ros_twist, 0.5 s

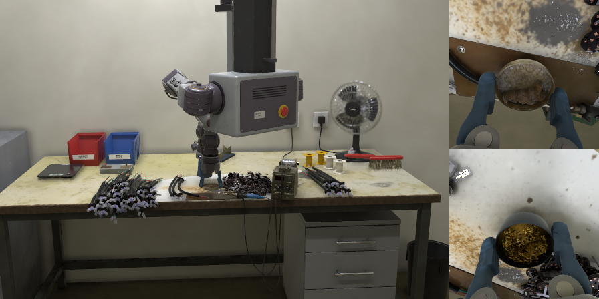R 378 -44 48, 0 0 -100, 25 -97 0, 61. L 213 46 48, 0 1 -100, -65 -76 -1, 63. Base. Camera -1363 1188 653, 77 -59 -23, -61 -79 -1

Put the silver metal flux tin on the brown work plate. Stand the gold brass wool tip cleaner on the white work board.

right_twist: {linear: {x: -0.001, y: 0.001, z: -0.042}, angular: {x: 0.00, y: 0.01, z: 0.00}}
right_gripper: {position: 0.072}
left_twist: {linear: {x: 0.000, y: -0.001, z: -0.041}, angular: {x: 0.00, y: 0.00, z: 0.00}}
left_gripper: {position: 0.072}
cmd_vel: {linear: {x: 0.000, y: 0.000}, angular: {z: 0.000}}
